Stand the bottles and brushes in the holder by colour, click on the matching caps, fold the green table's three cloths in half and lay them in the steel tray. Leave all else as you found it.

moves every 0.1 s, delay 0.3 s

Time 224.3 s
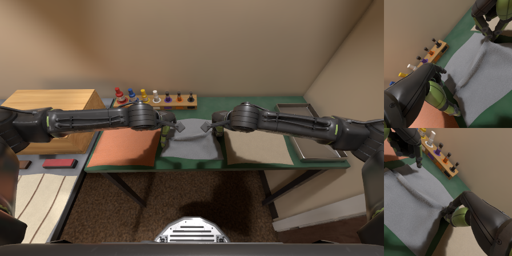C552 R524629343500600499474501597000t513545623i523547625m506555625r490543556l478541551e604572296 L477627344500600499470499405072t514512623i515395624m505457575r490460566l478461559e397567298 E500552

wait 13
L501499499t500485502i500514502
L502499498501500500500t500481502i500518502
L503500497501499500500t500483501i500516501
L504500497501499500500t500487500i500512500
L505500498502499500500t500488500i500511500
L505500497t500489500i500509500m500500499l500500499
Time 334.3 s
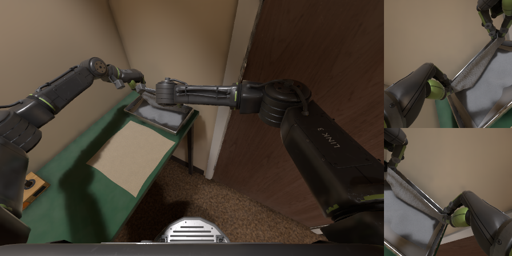C552 R485618373502598519526481595000t514538626i524550626m507550626r490542556l478542551e551562315 L441616395509598518435519427000t514461625i524451625m506452626r490457556l478458551e399570298 E500552

R498509491498500501500 L497509490498500501500e496499497
R498509491498500501500 L497509491497500501500e498500498
R498509492498500501500 L497508492498500501500e499502499
R498509493498500501500 L498509492498500501500
R498507494498500501500 L498507493498500501500
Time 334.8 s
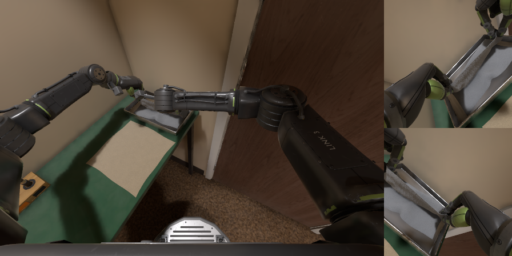C552 R483624368500599515527485595000t514538626i524550626m507550626r490542556l478542551e551565315 L439622390507599514434515427000t514461625i524451625m506452626r490457556l478458551e396571296 E500552

R499505495 L499505494498500501500
R500503496 L500503496499500501500
L500501497
hold
hold
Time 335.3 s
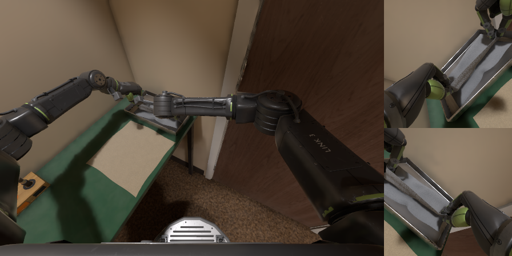C552 R482628365499599512527489596000t514538626i524550626m507550626r490542556l478542551e550568314 L438627387505599510434511426000t514461625i524451625m506452626r490457556l478458551e395572294 E500552

hold
R501500498499500501500 L500499498499500501500
R500501497498500501500 L500500496
R499502496497500501500 L499501495499500501500
R499502496497499502500 L498502494498500501500
R499503496498499502500 L498502493497500501500
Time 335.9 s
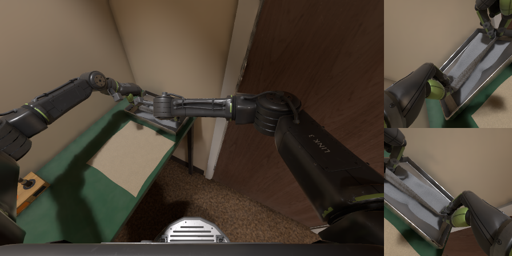C552 R482629364498599511527490596000t514538626i524550626m507550626r490542556l478542551e550569314 L437627386504600509434509426000t514461625i524451625m506452626r490457556l478458551e394572294 E500552

R500503497498500502500 L499502493497500501500
R500504498498500502500 L499503495498500501500
R501505498498500501500 L499504496498500501500
R501504498 L500505497498500501500
R500503499499500501500 L500504498499500501500
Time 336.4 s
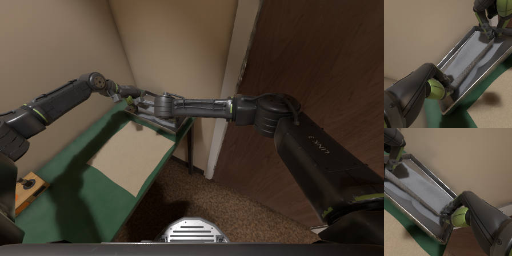C552 R480631363495600506527495596000t514538626i524550626m507550626r490542556l478542551e550570314 L436629383503600505434505425000t514461625i524451625m506452626r490457556l478458551e393571294 E500552

R501502499499500501500 L500503498499500501500
R501501499 L501501498
hold
hold
hold
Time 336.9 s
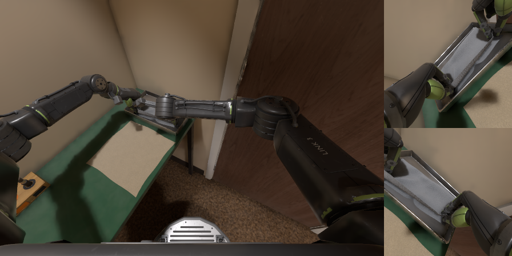C552 R480634362494600503527499596000t514538626i524550626m507550626r490542556l478542551e550572314 L435632382501600502434502425000t514461625i524451625m506452626r490457556l478458551e394572294 E500552

Rt502514495i498495498m499495497r500500501l500500501 Lt502488496i499504499m500505497r500500501l500500501
Rt502505497i500503500m500503498r500499504l501499503 L501500500t502497498i500496500m500496498r500502504
Rt501495499i500509500m500511499r500497505l501498507 Lt501506499i501487501m500487499r500503508l501502505
Rt501492499i501514501m500512499r500499505l500498504 L502500499t501509500i500486501m500486500r500502505l501503507
Rt500490500i499512499m499511500 Lt500511500i499489499m500488500
Rt500495500i499506499m500505500r500500502l500500502 Lt500506500i499496499m500495500r500500502l500501504
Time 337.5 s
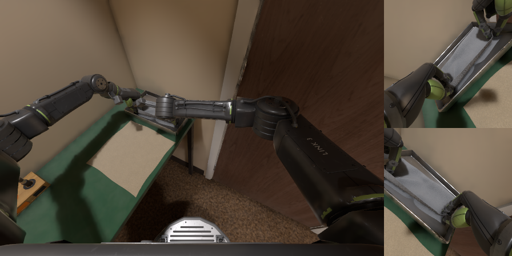C552 R480634362494600503527499596000t514539625i524552626m507552625r490542559l479541553e550572314 L435632382501600501434502425000t515460624i524448626m507449625r490458558l478458552e394572294 E500552

Ri499501499r500500502 Lt500502500
Rm500499500r500500502 Lr500500502
Rr500500502l500500502 L501498500r500500502
Rr500500502 L501497500
L502497500
R501498499l501500500 L502497500
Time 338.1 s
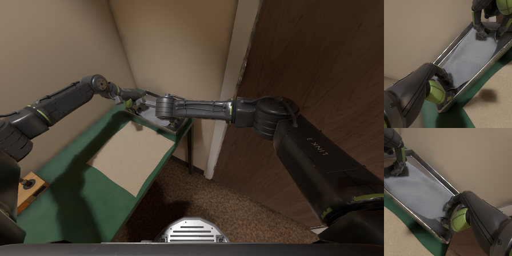C552 R480634362494600503527499596018t515530624i523564625m507564625r490541564l478539558e550572314 L435633382501600501434502425018t515470624i523436625m506436625r490460564l478461559e394572294 E500552

R501497498 L502497500
R500497497 L501496499
R499496496 L501494499
R499494495 L500492498
R499491495 L500490497
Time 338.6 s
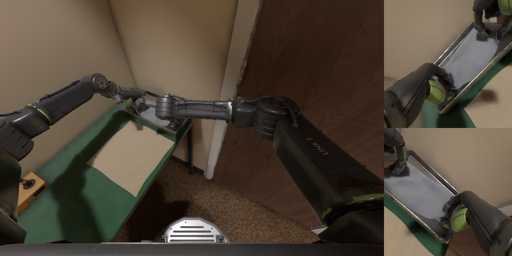C552 R480634362494600503527499596018t515530624i523563625m506563625r490541566l479539559e550572314 L436632383501600501434502425019t515470624i523436625m506436625r490460566l479461559e395572295 E500552

R499489494e498492502 L499488495
R498487493 L498486493
R498485494 L497485493
R499482496 L498484493
R499480496 L498482493
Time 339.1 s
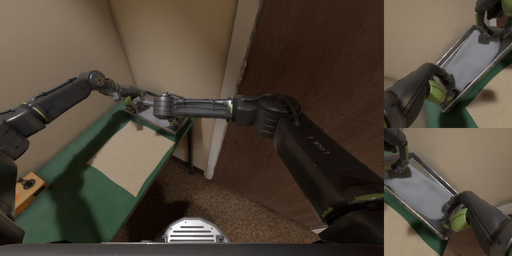C552 R479630360494600503527499596018t515530624i523563625m506563625r490541566l479539559e550569314 L435628382501600501433502425019t515470624i523436625m506436625r490460566l479461559e393570294 E500552

R500481496 L499482495
R500483497 L499484496
R500489498 L500489497
hold
R501498499
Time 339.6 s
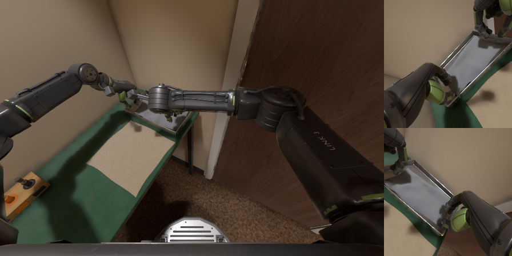C552 R478621358494600503527499596018t515530624i523563625m506563625r490541566l479539559e550565315 L434619379501600502434502425019t515470624i523436625m506436625r490460566l479461559e389567291 E500552

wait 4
R502499499 L502498499
hold
hold
hold
L502501500
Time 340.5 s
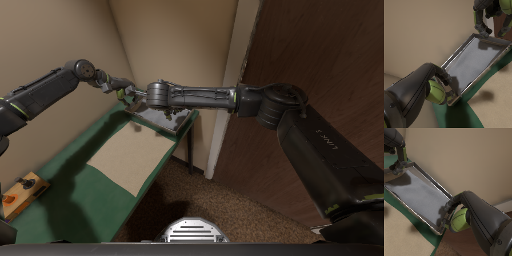C552 R478619358494600503527499596018t515530624i523563625m506563625r490541566l479539559e551564315 L433617379501600501434502425019t515470624i523436625m506436625r490460566l479461559e389566291 E500552

L503504502500499500500
L504506504500497500500e505500505
L504508505500497500500
L504508506501497500500
L504509505501497500500
L505508505501497500500
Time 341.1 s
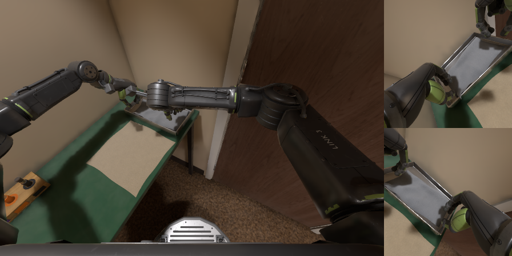C552 R478619358494600503527499596018t515530624i523563625m506563625r490541566l479539559e551564315 L434619380501600501435501424019t515470624i523436625m506436625r490460566l479461559e390566292 E500552

L504509506500497501500
L504509506500497500500
L505508505501497500500
L503509503
L502510500
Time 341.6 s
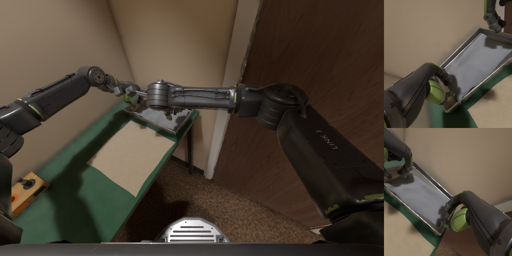C552 R478619358494600503527499596018t515530624i523563625m506563625r490541566l479539559e551564315 L436624384501600502439502420019t515470624i523436625m506436625r490460566l479461559e393568294 E500552

L501510499
L501508499
L501505499
L501503499
hold
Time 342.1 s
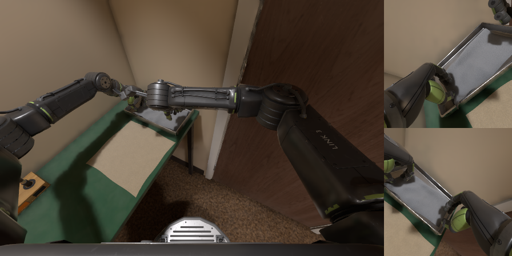C552 R478619358494600503527499596018t515530624i523563625m506563625r490541566l479539559e550564315 L437631385501600502442502419019t515470624i523436625m506436625r490460566l479461559e396571296 E500552

hold
L501499498
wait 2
L501500499
L501501499
L501501499
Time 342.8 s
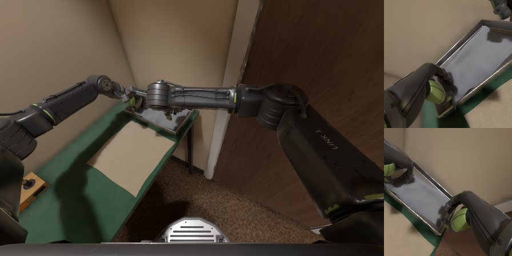C552 R478619358494600503527499596018t515530624i523563625m506563625r490541566l479539559e550564315 L437633385501600503442503419019t515470624i523436625m506436625r490460566l479461559e396572296 E500552

L501501499
L501501499
hold
L501500499
hold
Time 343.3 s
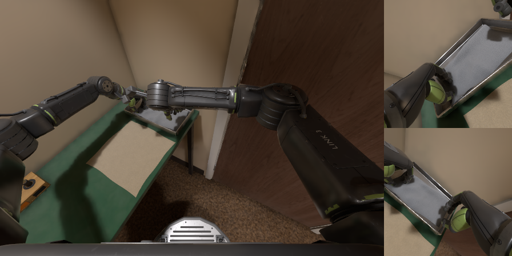C552 R478619358494600503527499596018t515530624i523563625m506563625r490541566l479539559e550564315 L437634385501600502442502419019t515470624i523436625m506436625r490460566l479461559e396573296 E500552

hold
L501501500
L502501502t500499500
L503501503t499499500
L503501504t499498500
L503501505t499497500
L504501505
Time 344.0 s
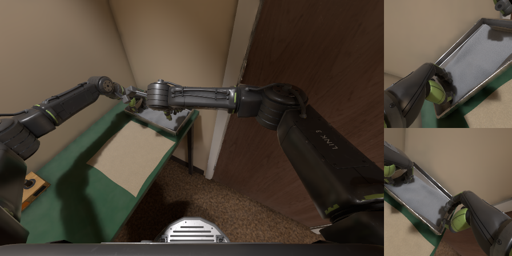C552 R478619358494600503527499596018t515530624i523563625m506563625r490541566l479539559e550564316 L437634386501600502442502419020t515471625i523436625m506436625r490460566l479461559e397573297 E500552

L504501505t500496499
L504501505
L504501505t500494499
L504501504
L503501503
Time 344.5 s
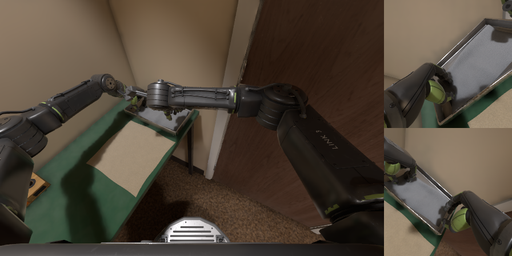C552 R478619358494600503527499596018t515530624i523563625m506563625r490541566l479539559e550564316 L439634389501600502442502419021t514473625i523436625m506436625r490460566l479461559e400573299 E500552

L503501501t501497499
L502501500
hold
hold
Lt501499500
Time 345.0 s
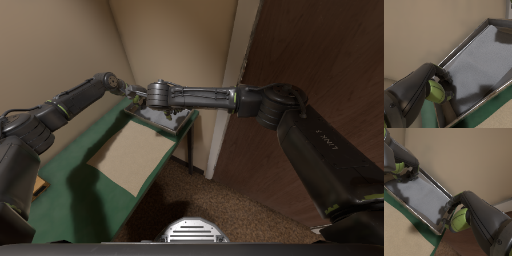C552 R478619358494600503527499596018t515530624i523563625m506563625r490541566l479539559e550564315 L440634392501600502442502419018t514469625i523436625m506436625r490460566l479461559e403574301 E500552

hold
L501499499t501500500
L501497499m500500501
L501494498
L500490497t501501500
L499486496t500502500e495491500
L499483494
L498486495
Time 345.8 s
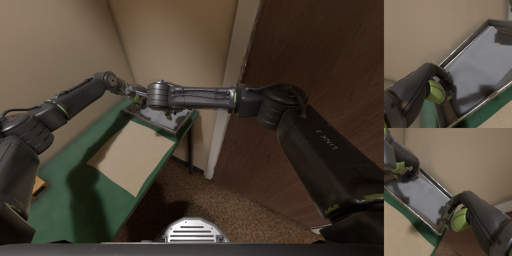C552 R478619358494600503527499596018t515530624i523563625m506563625r490541566l479539559e550564315 L440633391501600502442502419016t515468624i523437625m506437626r490460566l479461559e403573300 E500552

L500493497
hold
hold
hold
R499499495t500487500i500512500m500513500 L499496495t500512500i500488500m500487499
